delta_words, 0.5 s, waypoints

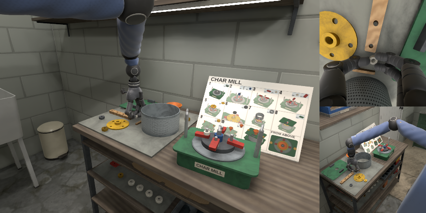R -133 408 922, 1 100 1, 45 -1 89, 9, tips 0 -18 158, 15 14 160, -15 15 160. Base. Camera 433, 0 35 94, 100 -1 0

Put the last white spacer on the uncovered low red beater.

R right 61 up 127 near 59 tipaway 0 close 9t500504498i500496498m500496498 B500500500
